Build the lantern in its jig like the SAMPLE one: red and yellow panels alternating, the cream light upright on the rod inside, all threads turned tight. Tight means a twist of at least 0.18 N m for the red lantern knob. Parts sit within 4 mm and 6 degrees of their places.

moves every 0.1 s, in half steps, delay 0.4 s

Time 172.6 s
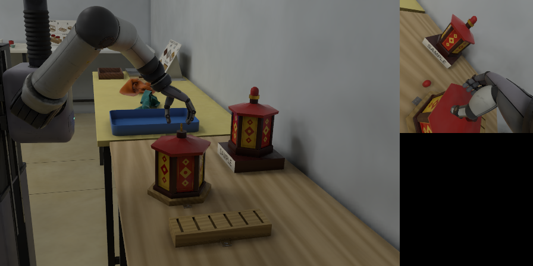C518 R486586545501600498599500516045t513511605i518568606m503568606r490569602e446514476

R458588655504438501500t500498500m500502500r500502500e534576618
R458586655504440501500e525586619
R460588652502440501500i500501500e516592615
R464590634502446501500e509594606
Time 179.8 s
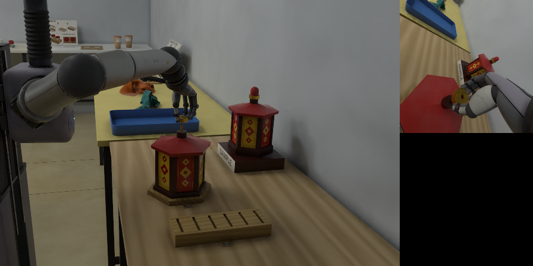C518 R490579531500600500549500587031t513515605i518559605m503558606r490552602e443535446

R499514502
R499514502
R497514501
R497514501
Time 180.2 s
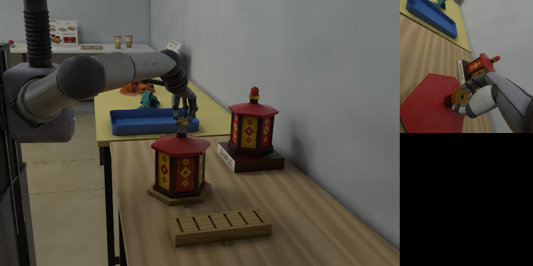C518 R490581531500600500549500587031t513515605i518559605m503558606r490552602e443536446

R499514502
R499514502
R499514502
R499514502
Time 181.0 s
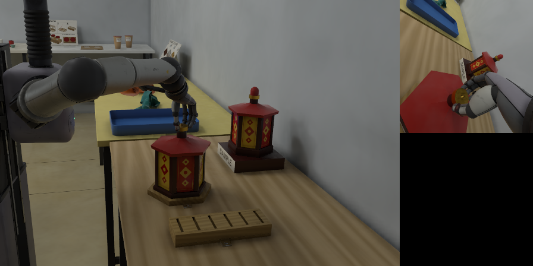C518 R490585531500600500549500587031t512515605i518559605m503558606r490552602e443537446

hold
Rt501504499i499498499m500498499
Rt499500500i500499500m500499500
Rt500498500i500502500m500502500r500502500
Rt500497500i500503500m500503500r500503500
Rt500496500i500504500m500504500r500505500
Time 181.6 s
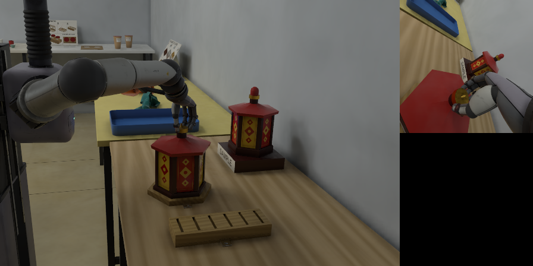C518 R490587531500600500549500587031t512515605i518559605m503558606r490552602e443537446

Rt500493500i500508500m500510500r500512500
Rt500495500i500508500m500511500r500513500
Rt500497500m500508499r500512500
Rt501500500r500508500
hold
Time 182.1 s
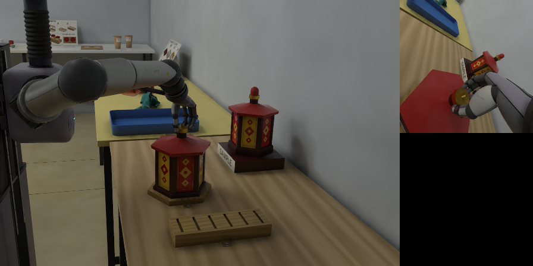C518 R490587531500600500549500587037t512512605i518562605m503561606r490555602e443537446

R499492502
R497478501
R500462511500506500500e500490504
R502446522500518500500
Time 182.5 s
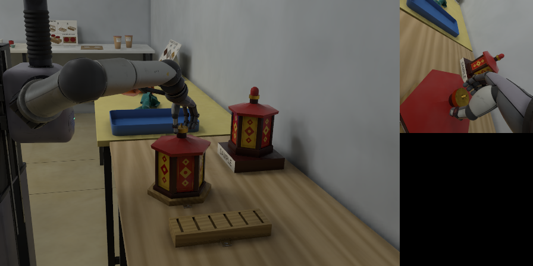C518 R490587531500600500549500587051t512507605i518570605m503571605r490569602e443537446

R508448546500536500500t500501500m500499500
R514462571500558500500
R519478591500576500500t500503500i499498500r500499500
R523490603500586500500t500501500i499500500e526412630
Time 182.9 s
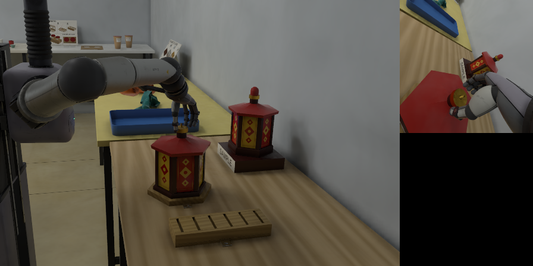C518 R490585531500600500549500587050t513508605i518570605m503571605r490571602e443537446

R523496607501590498500t500503500i500498500m500499500e525422649
R523498607501592498500t499500500i501500500e519436663
R522504605501592496500i500499500r500499500e514452672
R521514602501592496500e510470677
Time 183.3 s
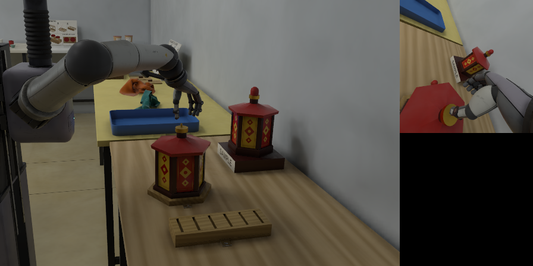C518 R491578540499600499569501572049t513509605i518570605m503570605r490571602e446527455

R519538591501592496500e511494673
R514572576501592498500e513520663
R508608552501584498500e518544644
R503638527501572498500e522560615
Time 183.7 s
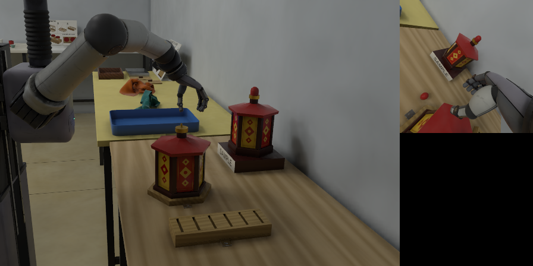C518 R495578554499600499593502537046t513510605i518569605m503569605r490570602e449516479

R500652504499554497500e525566586
R498650493501536498500e525566563
R495636485501520498500e524560543
R492620482e522552527
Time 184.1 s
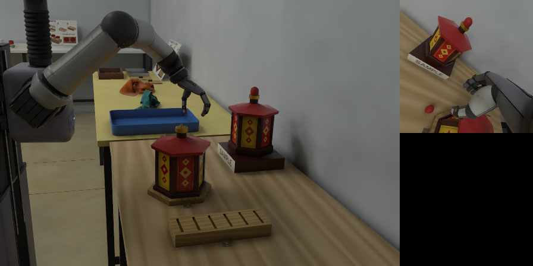C518 R498585567499600500599501489047t512510605i517568605m503569605r490569602e451517504

R491600477e518542515
R492582476e516534508
R491560477
hold
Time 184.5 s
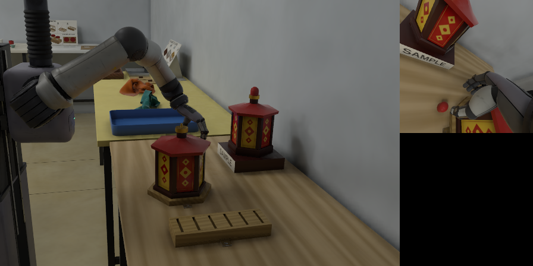C518 R499610569500600500591500460047t512510605i517568605m503569605r490569602e455527516

R497516492
hold
hold
hold
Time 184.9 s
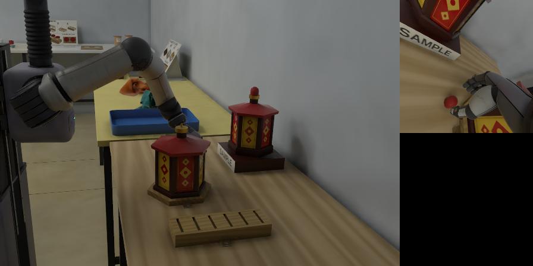C518 R498624565500600500591500458047t512510605i517568605m503569605r490569602e458533518

hold
hold
R498498499
hold
hold
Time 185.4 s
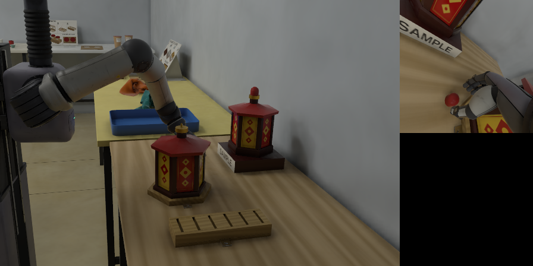C518 R497626564500600500591500458047t512510605i517568605m503569605r490569602e458534518

R498518499
R498538499t500504500i500496500m500496500r500496500
R498548499t500505500i500495500m500495500r500495500
R500544500i500495500m500495500r500495500
R500530500t500505500i500495500m500495500r500495500
Rt500504500i500495500m500495500r500495500
R498508499t500504500i500495500m500495500r500495500
R498504499t500505500i500495500m500495500r500495500
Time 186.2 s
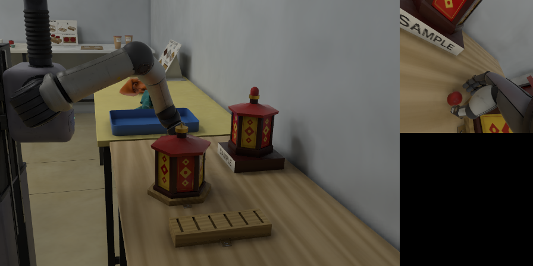C518 R497631564500600500591500458041t512512605i517565605m503566605r490566602e459536520

Rt500505500i500495500m500495500r500495500
Rt500505500i500495500m500495500r500495500
Rt500500499i501500500m500495500r500495500
Rt500502499i500498499m500499500r500494500
